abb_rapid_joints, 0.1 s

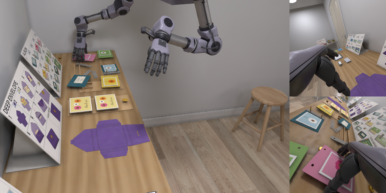R joints 10 38 57 74 -74 -91, 376 -511 20, -6 -5 -100, 47 88 -7, 96, tips 16 -17 122, 26 102 123, 5 103 124, -16 101 121, -42 111 97. L joints -27 6 138 -43 -74 78, 329 401 300, 45 18 -87, -30 -89 -34, 96, tips 15 12 123, 26 -105 124, 5 -106 125, -16 -106 122, -40 -102 103. Torso joints 683. Base. Camera 777 1281 752, -38 -77 -50, -90 43 3
T_ROB_R: MoveAbsJ [9.7,38.3,57.1,74.0,-73.8,-91.3], vmax, fine, tool0;
T_ROB_R: g_MoveTo 96.0;
T_ROB_R: Set_thumb [16.1,-16.6,121.5];
T_ROB_R: Set_index [25.6,102.0,123.0];
T_ROB_R: Set_middle [5.0,102.5,124.2];
T_ROB_R: Set_ring [-15.7,101.3,120.9];
T_ROB_R: Set_little [-41.6,110.6,97.2];
T_ROB_L: MoveAbsJ [-27.1,5.8,137.6,-43.2,-73.6,77.9], vmax, fine, tool0;
T_ROB_L: g_MoveTo 96.0;
T_ROB_L: Set_thumb [15.0,12.0,123.1];
T_ROB_L: Set_index [25.9,-105.4,124.4];
T_ROB_L: Set_middle [5.0,-106.2,125.3];
T_ROB_L: Set_ring [-16.1,-106.4,121.7];
T_ROB_L: Set_little [-39.7,-102.0,103.2];
Set_torso [683.2];
Set_base [0.0,0.0,0.0];

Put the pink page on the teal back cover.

T_ROB_R: MoveAbsJ [7.0,38.9,60.1,74.7,-70.7,-87.2], vmax, fine, tool0;
T_ROB_R: Set_thumb [15.5,-14.5,122.3];
T_ROB_R: Set_index [25.8,100.6,123.6];
T_ROB_R: Set_middle [5.0,102.2,124.2];
T_ROB_R: Set_ring [-15.7,100.1,121.2];
T_ROB_R: Set_little [-41.1,110.6,97.2];
Set_base [0.1,0.2,0.0];
